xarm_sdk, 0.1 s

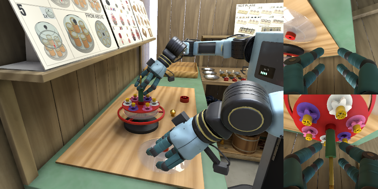R 570 -211 186, 67 0 -74, 1 100 1, 31, tips 18 -24 131, 19 24 131, -19 23 131, -19 -23 131. L 609 151 146, 43 -52 -74, 77 64 0, 24, tips 18 20 131, 19 -20 131, -19 -20 131, -19 21 131. Base. Camera 731 470 427, -22 -91 -36, -97 23 -1
right.set_servo_cartesian([569.7, -211.3, 185.7, 179.4, 41.9, 178.8])
right.set_gripper_position(236)
right.move_thumb(18.3, -23.6, 130.8)
right.move_index(18.6, 23.6, 131.2)
right.move_middle(-18.6, 23.2, 130.9)
right.move_ring(-18.6, -23.1, 131.2)
left.set_servo_cartesian([609.4, 151.0, 145.9, -179.8, 42.5, 129.8])
left.set_gripper_position(186)
left.move_thumb(18.5, 20.3, 130.6)
left.move_index(18.6, -20.4, 130.8)
left.move_middle(-18.6, -19.9, 131.1)
left.move_ring(-18.6, 20.7, 131.0)
base.move(0.0, 0.0, 0.0)

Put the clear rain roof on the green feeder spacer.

right.set_servo_cartesian([536.4, -210.1, 189.6, 179.4, 41.8, 179.4])
right.set_gripper_position(306)
right.move_thumb(18.3, -28.6, 130.8)
right.move_index(18.6, 28.6, 131.2)
right.move_middle(-18.6, 28.2, 130.9)
right.move_ring(-18.6, -28.1, 131.2)
left.set_servo_cartesian([609.0, 151.0, 146.2, -179.9, 42.4, 129.8])
left.set_gripper_position(185)
left.move_thumb(18.5, 19.9, 130.7)
left.move_index(18.6, -20.2, 130.7)
left.move_middle(-18.6, -20.3, 131.2)
left.move_ring(-18.6, 20.8, 131.0)
